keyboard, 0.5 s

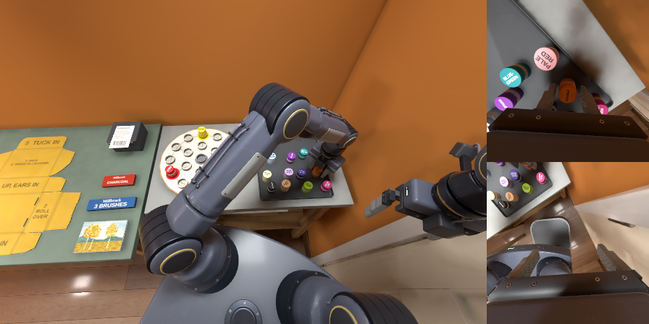R 320 416 113, 0 100 0, 93 0 -38, 110. L 291 694 391, 0 100 0, 67 0 -74, 44. Base. Head 22 58. Camera 729, 0 85 53, 100 0 0

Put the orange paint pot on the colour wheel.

L> f2 s1 x23
